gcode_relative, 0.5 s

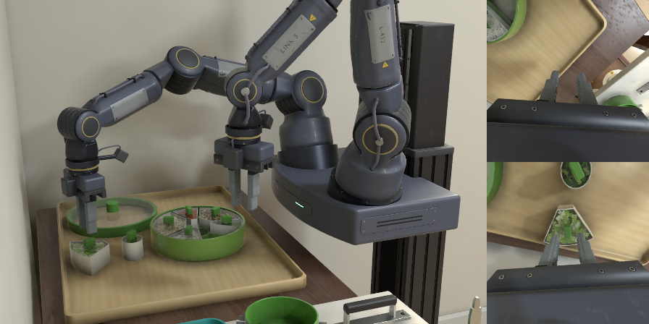R 645 -16 103, 0 0 -100, -32 95 0, 28. L 362 200 195, 0 0 -100, -57 82 0, 28. Base. Camera 728 1247 595, -32 -91 -28, -94 33 -1

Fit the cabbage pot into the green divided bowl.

T1 G91 G1 X0.3 Y-0.2 Z-24.8 A-0.1 B-0.1 C-0.1 S28.2
